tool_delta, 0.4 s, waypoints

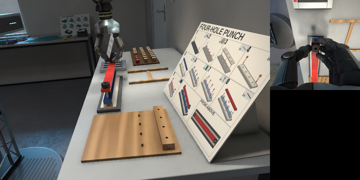R -133 244 959, 1 100 1, 100 -1 1, 23, tips 0 -22 175, 30 15 176, 0 25 179, -30 15 176. Base. Camera 360, -3 40 91, 100 8 0

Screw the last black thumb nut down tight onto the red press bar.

R499500500499499595485t500506498i500501500m500489497r500500500 B500500500
